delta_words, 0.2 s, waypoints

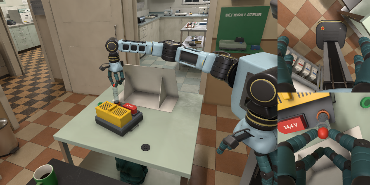R -147 433 932, 0 100 0, -63 0 78, 15, tips 19 -16 130, 19 14 131, -19 6 130, -19 -5 130. L 248 384 307, 0 100 0, -39 0 92, 112, tips 19 66 131, 19 -66 131, -19 -66 131, -19 66 131. Base. Camera 632, -2 47 88, 100 5 0

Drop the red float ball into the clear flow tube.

R down 6 tipaway 0 close 14t500509497i500485494m500486493r500513492 L right 0 tipaway 0 B500500500
